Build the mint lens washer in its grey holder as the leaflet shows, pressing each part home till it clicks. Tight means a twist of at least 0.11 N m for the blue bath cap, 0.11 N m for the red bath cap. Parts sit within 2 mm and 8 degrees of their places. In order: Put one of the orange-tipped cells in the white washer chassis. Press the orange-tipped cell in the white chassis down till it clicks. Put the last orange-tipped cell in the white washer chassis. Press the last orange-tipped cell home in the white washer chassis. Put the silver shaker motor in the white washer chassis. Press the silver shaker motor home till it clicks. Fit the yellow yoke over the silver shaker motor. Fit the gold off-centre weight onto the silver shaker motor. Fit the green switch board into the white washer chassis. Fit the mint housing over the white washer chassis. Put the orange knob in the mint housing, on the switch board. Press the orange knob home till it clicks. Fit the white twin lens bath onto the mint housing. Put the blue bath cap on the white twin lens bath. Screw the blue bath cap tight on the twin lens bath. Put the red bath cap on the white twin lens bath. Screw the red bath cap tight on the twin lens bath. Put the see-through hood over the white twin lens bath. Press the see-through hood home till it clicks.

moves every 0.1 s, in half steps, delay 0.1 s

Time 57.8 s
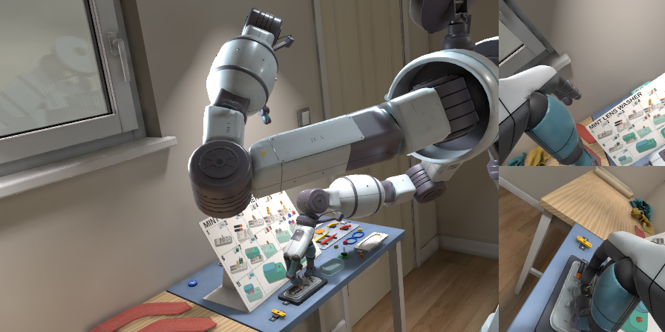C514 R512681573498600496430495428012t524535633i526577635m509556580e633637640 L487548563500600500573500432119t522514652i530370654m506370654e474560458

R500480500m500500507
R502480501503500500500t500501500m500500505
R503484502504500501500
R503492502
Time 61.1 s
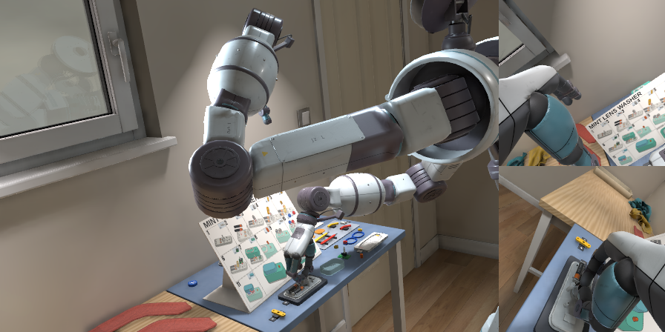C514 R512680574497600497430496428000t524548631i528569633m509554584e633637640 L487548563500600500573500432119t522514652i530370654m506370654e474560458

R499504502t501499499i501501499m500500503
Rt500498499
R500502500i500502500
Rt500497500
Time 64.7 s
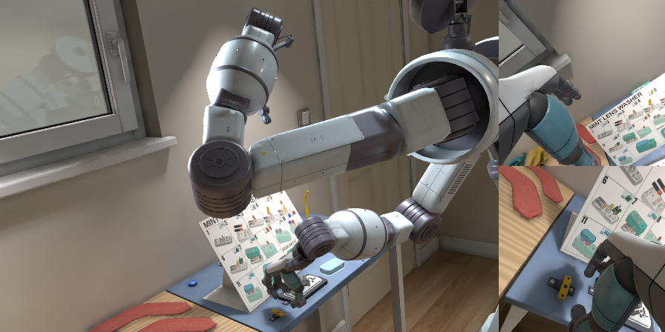C514 R496680545498600502434497575033t523521637i524594639m509554593e607651591 L487548563500600500573500432119t522514652i530370654m506370654e474560458

R474516489498498499500e466478513
R477526488e467476518
R485530494e471476526
R494528498500500500500e479478529
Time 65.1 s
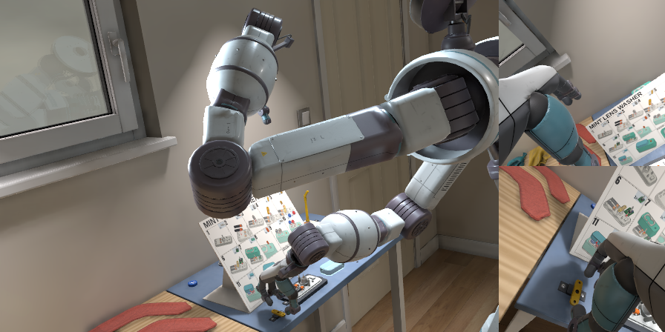C514 R491684542498600502433497575033t523521637i524594639m509554593e601647593 L487548563500600500573500432119t522514652i530370654m506370654e474560458

R502522501e487482525
R500512503e489486519
Re495492511
R500504500
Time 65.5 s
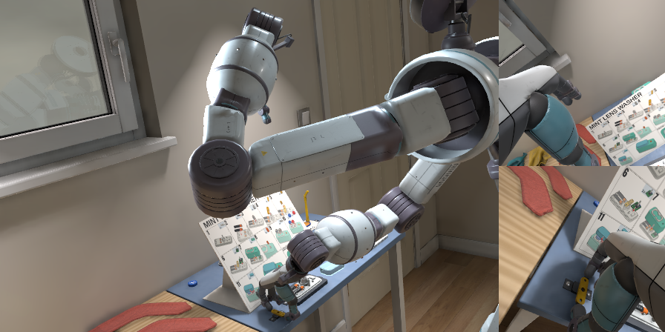C514 R491687543498600502434497575033t523521637i524594639m509554593e597643598 L487548563500600500573500432119t522514652i530370654m506370654e474560458

hold
Rt501501500
hold
R500500500e495494506
R498496499t501502497i501499497e489488512
Rt500505496i501496496e490490510
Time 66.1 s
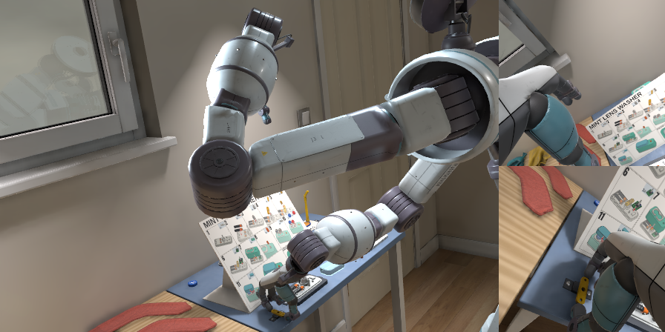C514 R491687543498600502433498575032t524522637i524594639m509554593e596642599 L487548563500600500573500432119t522514652i530370654m506370654e474560458

Ri501496497
Rt500503499i501496499
R500498500i500495500
Rt500501500i500495500
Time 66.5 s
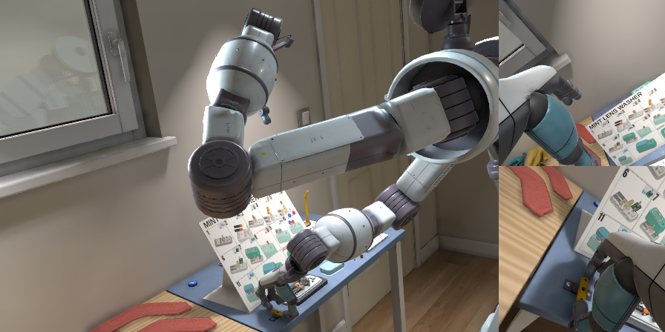C514 R491687543498600502433497575026t524526633i525590635m509554593e595641600 L487548564500600500573500432119t522514652i530370654m506370654e474560458

Ri500499500
Rt500503499i500499499m500500498
Rt501504499m500499496
Rt501505499i501497499
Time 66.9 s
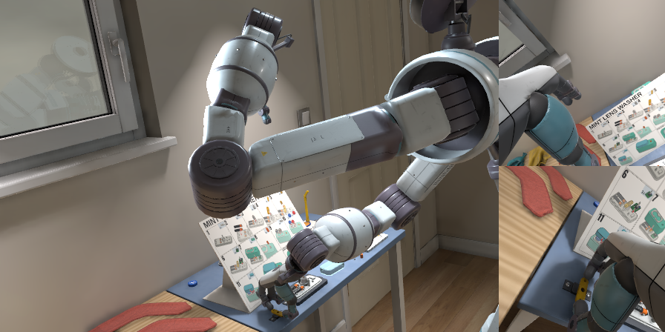C514 R491687543498600502433497575024t524527633i525588635m509554592e595641600 L487548563500600500573500432119t522514652i530370654m506370654e474560458

Ri501496499m500500496
R500494500m500500496e494494505
R500486500m500500496e487484515
R499476502m500500496e478474524
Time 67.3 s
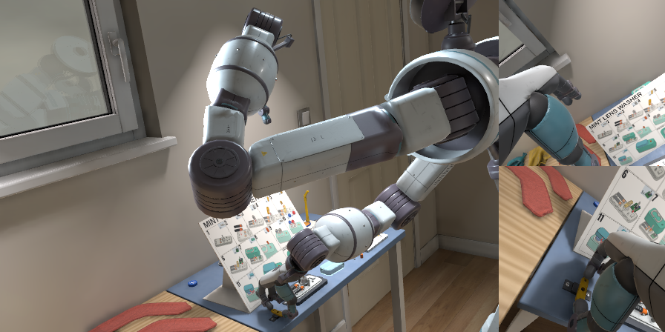C514 R491686543498600502433497575023t524528633i525588635m509554587e595641600 L487548563500600500573500432119t522514652i530370654m506370654e474560458

R504470505e482478522
R514468518m500500496e499488529
R529468535e520496541
R546472563e540498564
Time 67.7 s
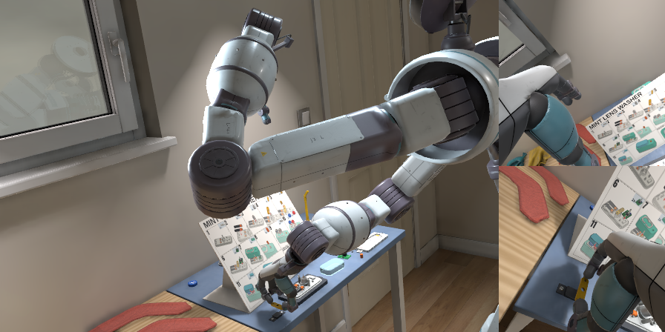C514 R492681544498600502433497575023t524528633i525588635m509554582e592637605 L487548563500600500573500432119t522514652i530370654m506370654e474560458

R563476580498498499500m500501498e559500579
R572480591e572498589
R572478591501498498500e573494587
R565480584501498498500t500504499m500501499e568490576
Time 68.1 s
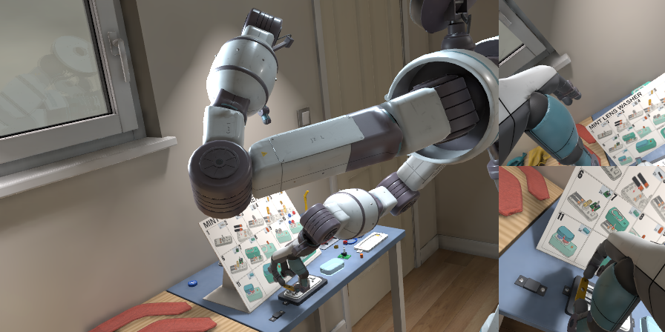C514 R504675559498600501433497574023t524528633i525588635m509554579e603636621 L487548563500600500573500432119t522514652i530370654m506370654e474560458

R556486570e562490564
R539498552
R525510533
R512512514
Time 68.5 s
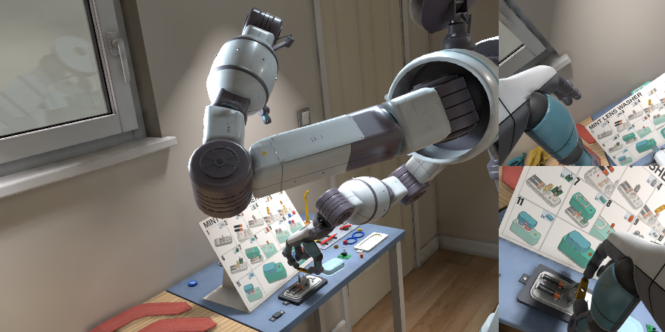C514 R515672574498600502432497573024t524528633i525588635m509555578e616635634 L487548564500600500573500432119t522514652i530370654m506370654e474560458

R504504505
hold
hold
R490502490503494502500
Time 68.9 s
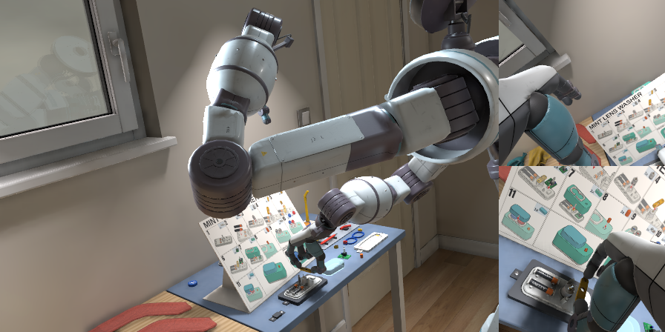C514 R517674576498600502432498573024t524528633i525588635m509555578e619635636 L487548563500600500573500432119t522514652i530370654m506370654e474560458

R482502484506490505500
R483504486506492505500
R490506493503496502500
R497508498
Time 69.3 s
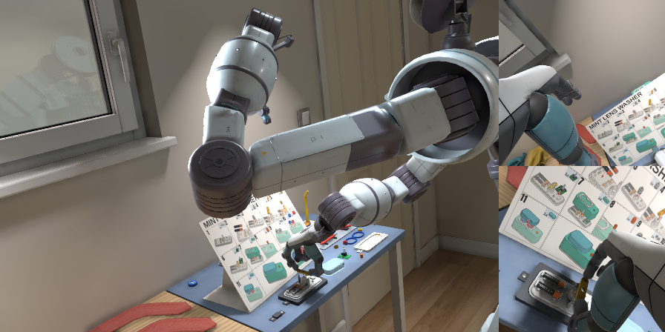C514 R514674574496600505429493570024t524528633i525588635m509555578e616634635 L487548563500600500573500432119t522514652i530370654m506370654e474560458

R500508500
R500508500
R499508502
R499506502e498496503
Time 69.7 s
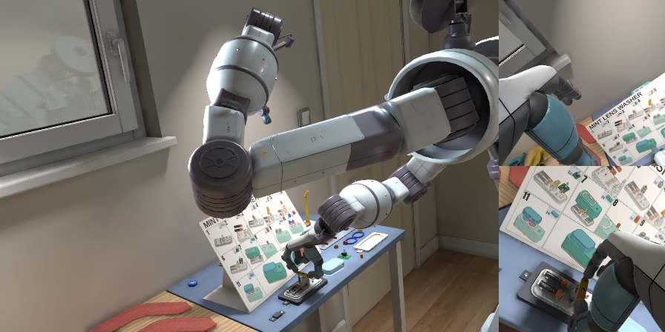C514 R514676573496600505428493569024t524528633i525588635m509555578e617635634 L487548564500600500573500432119t522514652i530370654m506370654e474560458

R500504503
R500504503
hold
R500502500
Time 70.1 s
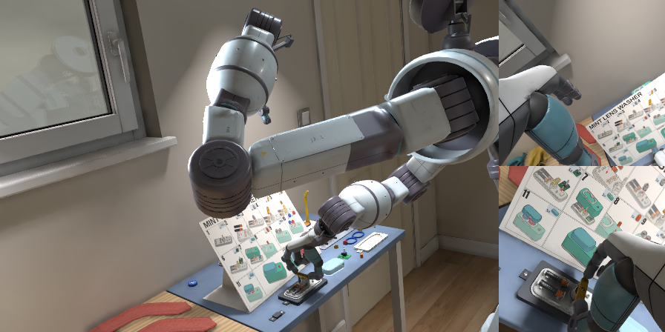C514 R513677574496600505428493569024t524528633i525588635m509555578e617634635 L487548563500600500573500432119t522514652i530370654m506370654e474560458

R498502499
hold
hold
hold
R503504500t501507498i501493498m500500501
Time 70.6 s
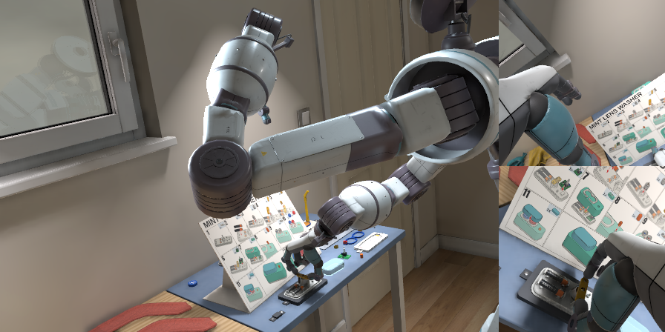C514 R513677574496600505428493569024t524528633i525588635m509555578e617635635 L487548563500600500573500432119t522514652i530370654m506370654e474560458

R503508500t501510497i501490497
R502512501
R500512500
R500518500m500500499
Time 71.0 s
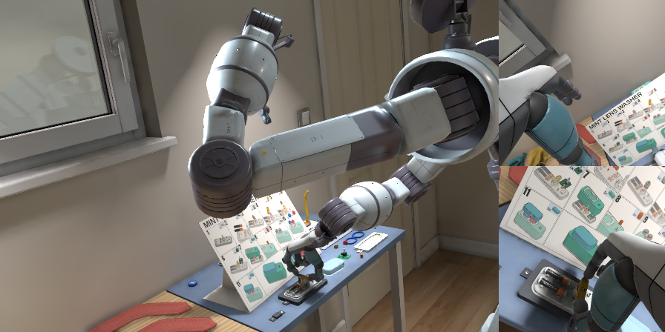C514 R514678574495600505428493569024t524528633i525588635m509555579e617635634 L487548563500600500573500432119t522514652i530370654m506370654e474560458

R500522500
R502526501
R500528503
hold
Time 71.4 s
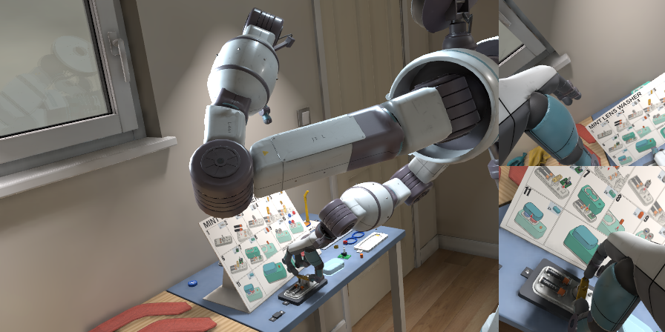C514 R514679573495600505428493569024t524528632i525589635m509555578e618635634 L487548563500600500573500432119t522514652i530370654m506370654e474560458

Rt501508499i501491498
Rt501507500i501491499m500500501
hold
R502522501t501505501i501493500m500500502
R500512500501500498500t501503501i501495500m500500504
R501504498500500500500m500499505
R500502500e498496503
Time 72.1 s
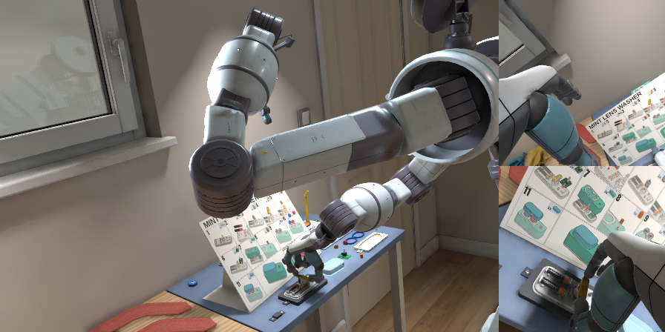C514 R514679573494600506428492569023t524529632i525589634m509555581e618636634 L487548563500600500573500432119t522514652i530370654m506370654e474560458

R500502500t500502500i500496500
Rt500501500i500499500m500501499
Rt500500499i500501499m500501498
Rt500499499
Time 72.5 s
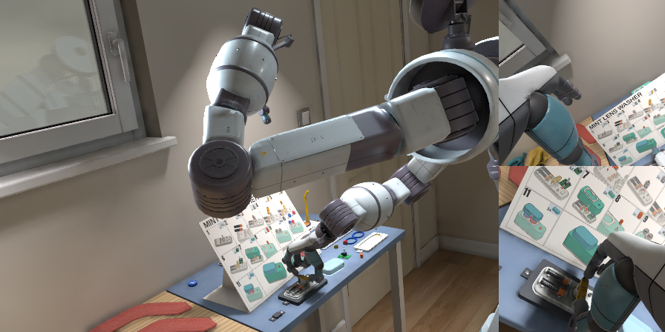C514 R513679573494600505428492569023t524528633i525589635m509555584e618635635 L487548563500600500573500432119t522514652i530370654m506370654e474560458

Ri500502500
Rt500498500
Rt500496502i499503503
Ri499502502
Rt500497502m500499504
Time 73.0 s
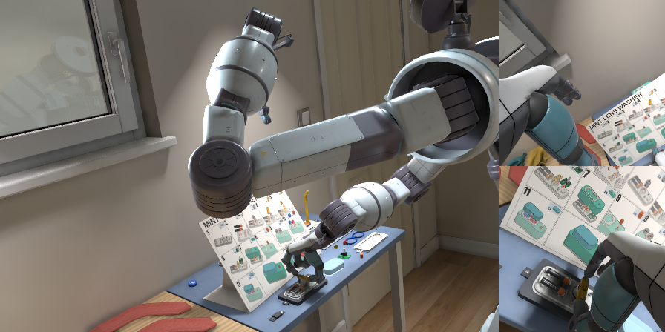C514 R513679573494600505428492569028t524525633i524592636m509555582e618635635 L487548563500600500573500432119t522514652i530370654m506370654e474560458

Ri500501500m500499506
R500498500t500499501m500500507
R502486501500498500500m500500506
R504472505500492500500
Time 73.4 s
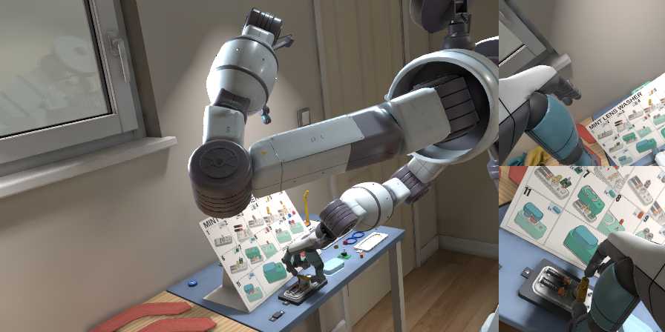C514 R514679573494600505428492569031t524523634i524593637m509555589e618635635 L487548563500600500573500432119t522514652i530370654m506370654e474560458

R514466518500478500500m500500503
R524468532500464500500t500502499i500498499e539456572
R532470548501448498500t500505499i501495499e560436598
R540470558500438497500t500509499i501492499e578418610
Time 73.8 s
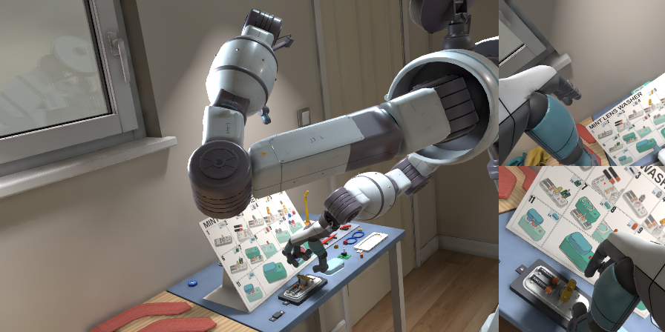C514 R517672578493600505417491555029t524524634i524592636m509554593e621630643 L487548563500600500573500432119t522514652i530370654m506370654e474560458

R543470563500432497500t500510499i501490499e591404610
R545472564498430499500t500502499i500498499m500500499e594396602
R543474568498430499500t500497500i500499500m499500500e591390593
R544480569497432498500t500499500i500498500e583384580
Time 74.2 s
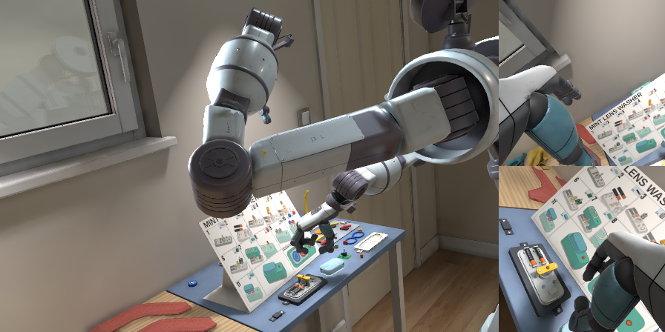C514 R525666590493600504401492509018t524532633i525585635m509555593e638612664 L487548564500600500573500432119t522514652i530370654m506370654e474560458

R542480572497432498500t500502500
R541484576498434499500t500504500
R538494574498442499500t500502499i500498499m501500500
R533502571498450499500t501505498i501495498m501500497
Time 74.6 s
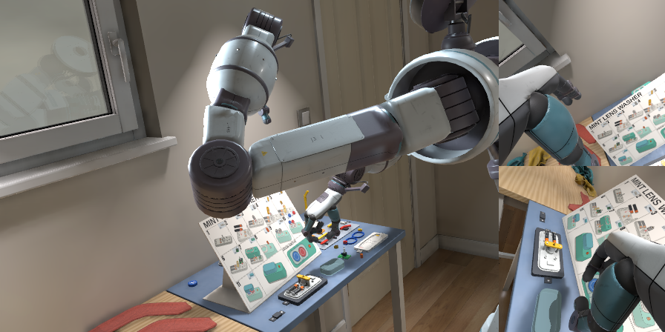C514 R534663605492600502407494463015t524533633i526582635m508554593e652588678 L487548564500600500573500432119t522514652i530370654m506370654e474560458

R525508568498456499500t500501500i500500501m501500500
R521514567498462499500t500501500i500499500e494414518
R518518564500464497500t500499501i500502501m500500502e491436513
R515522568501466498500e505484504
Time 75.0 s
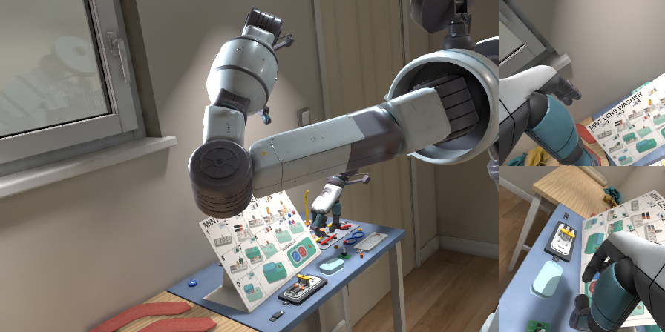C514 R540665618492600500423494437012t524535633i526580635m509554592e656570684 L487548563500600500573500432119t522514652i530370654m506370654e474560458

R517532572501464498500e526542494
R520538578500462500500e529564487
R522544580500462500500
R517544576502462501500
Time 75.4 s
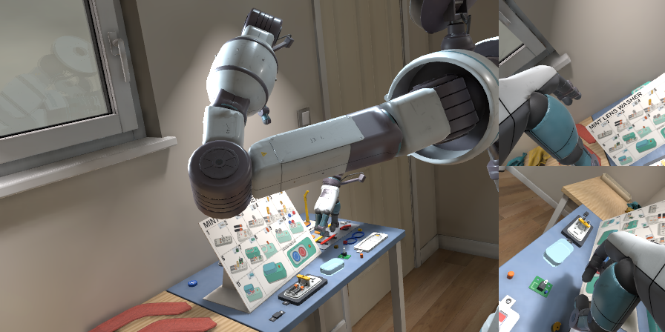C514 R544672633493600498442494419013t524535633i526581635m509554593e660574683 L487548563500600500573500432119t522514652i530370654m506370654e474560458

R512546558503470500500
R508538540503480500500
R504522522503490500500
hold
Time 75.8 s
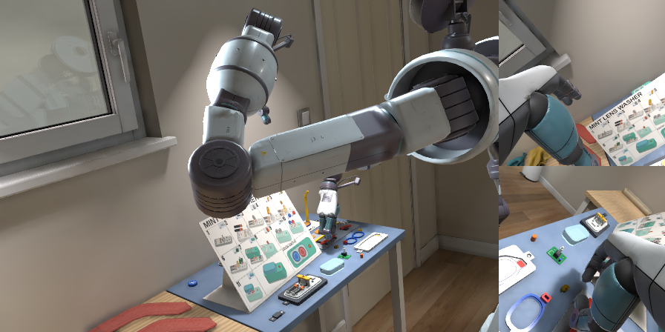C514 R546679643493600497457495410013t524535633i526581635m509554593e659581681 L487548564500600500573500432119t522514652i530370654m506370654e474560458

hold
hold
R504506491500508500500
R509512484498514499500
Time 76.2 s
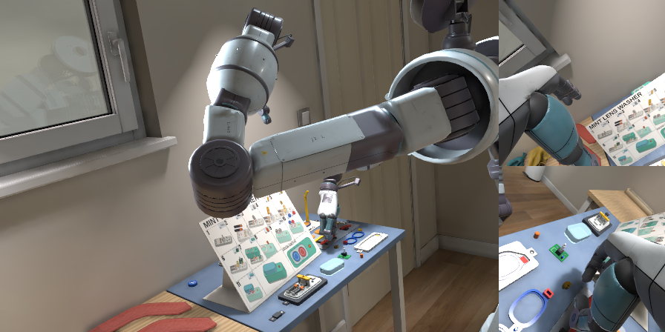C514 R546680645493600498458495409013t524535633i526581635m509554593e659581681 L487548563500600500573500432119t522514652i530370654m506370654e474560458

R514522481498518499500
R511526481500518500500e514502501
R508530489e506504499
R504528495500504500500
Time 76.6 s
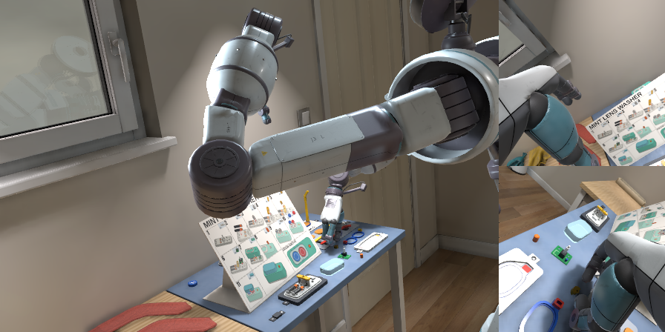C514 R549685641493600499448495415013t524535633i526581635m509554593e662582681 L487548563500600500573500432119t522514652i530370654m506370654e474560458

R497520500
R498516499
hold
hold
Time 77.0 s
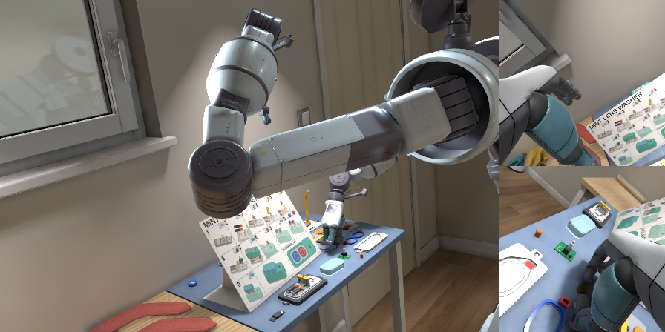C514 R549689640494600498447495415013t524535633i526581635m509554593e661584680 L487548564500600500573500432119t522514652i530370654m506370654e474560458

hold
hold
R500502500
R500504500502500501500
R500504500
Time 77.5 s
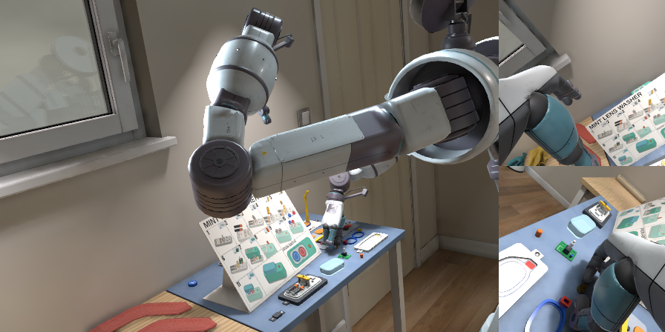C514 R549689640493600499447495415013t524535633i526581635m509554593e661584680 L487548563500600500573500432119t522514652i530370654m506370654e474560458

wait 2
Ri499501500
hold
R501496498
R502492497t500501501i500499501
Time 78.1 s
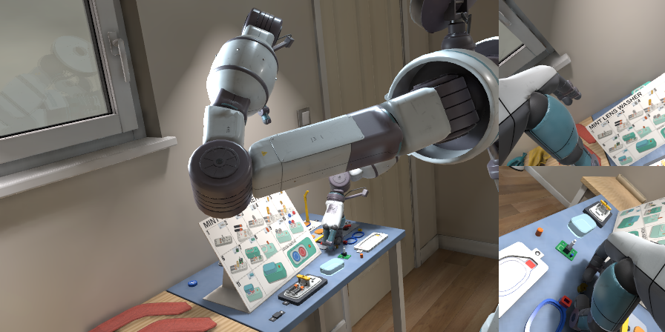C514 R549689640493600499447496415013t524535633i526582635m509554593e662584680 L487548563500600500573500432119t522514652i530370654m506370654e474560458

R502492497t500505500i501496500
Ri501495500
Ri501495500
Ri500495500
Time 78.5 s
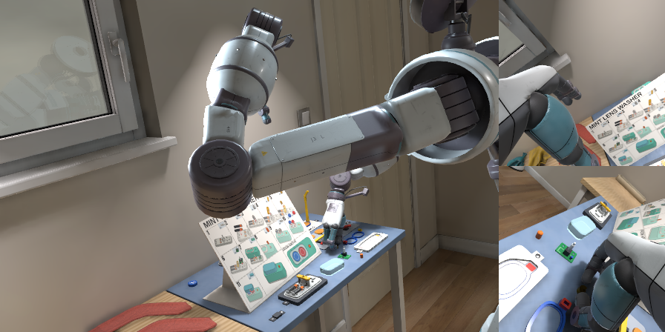C514 R549688640493600499447496415007t524539633i527578635m509554593e662583680 L487548563500600500573500432119t522514652i530370654m506370654e474560458

Ri500495500
Rt500502500i501495500
Rt500503500i501495500
Rt500504500i501495500
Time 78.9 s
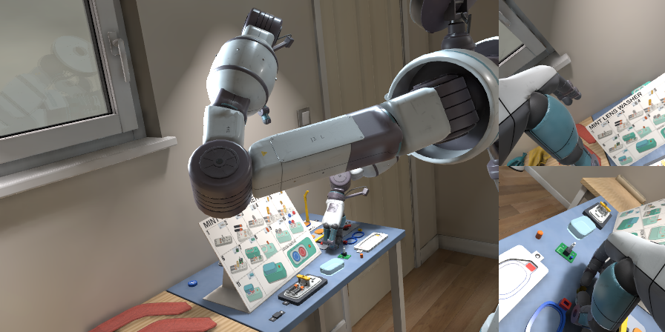C514 R549688640493600499447496415003t524540633i527572635m509554593e662583680 L487548563500600500573500432119t522514652i530370654m506370654e474560458

Rt499500500i500499500
Rt500502499i500498498m500500498
Rt500503498i500497497m500499496
Rt501504499i501496498
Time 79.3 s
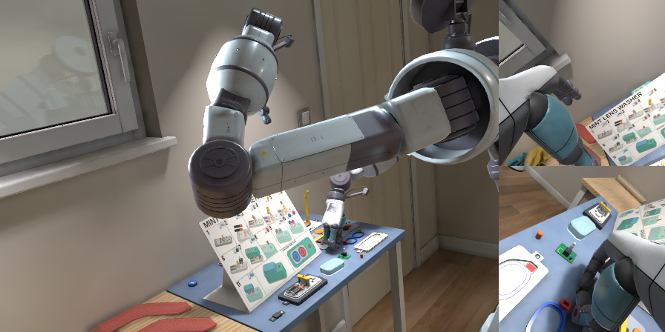C514 R549688640493600499447496415001t524541633i527571636m509554592e662583680 L487548563500600500573500432119t522514652i530370654m506370654e474560458

Rm500500496
R500500500m500500496
R500494500m500500496
R500486500m500500496
